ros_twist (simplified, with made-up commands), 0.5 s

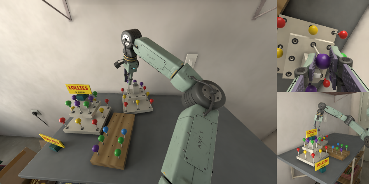R 701 298 213, 19 22 -96, 62 73 29, 22. Base. Camera 238 35 471, 77 33 -54, 39 -92 0

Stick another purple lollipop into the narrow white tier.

twist: {linear: {x: 0.000, y: 0.001, z: -0.046}, angular: {x: 0.00, y: 0.00, z: 0.00}}
gripper: {position: 0.018}
cmd_vel: {linear: {x: 0.000, y: 0.000}, angular: {z: 0.000}}
